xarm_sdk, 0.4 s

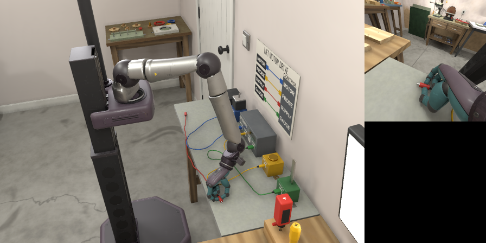R 346 -372 -4, 4 -42 -90, -100 -9 0, 0, tips 18 35 106, 19 56 108, 7 44 64, -10 41 57, -22 41 52. Base. Camera 83 -1287 1044, 12 82 -56, 98 -19 -7
arm.set_servo_cartesian([346.4, -371.8, -3.5, -179.8, -25.2, -84.8])
arm.set_gripper_position(3)
arm.move_thumb(17.7, 34.5, 106.1)
arm.move_index(18.5, 56.3, 107.6)
arm.move_middle(6.7, 43.5, 63.8)
arm.move_ring(-9.8, 40.8, 57.1)
arm.move_little(-21.6, 40.7, 51.9)
base.move(0.0, 0.0, 0.0)

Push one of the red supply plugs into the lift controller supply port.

arm.set_servo_cartesian([346.7, -370.3, -4.2, -179.8, -25.2, -84.8])
arm.set_gripper_position(0)
arm.move_thumb(18.9, 45.5, 100.1)
arm.move_index(20.5, 46.3, 101.6)
arm.move_middle(6.7, 45.2, 62.2)
arm.move_ring(-10.7, 43.5, 55.5)
arm.move_little(-21.2, 40.8, 51.5)
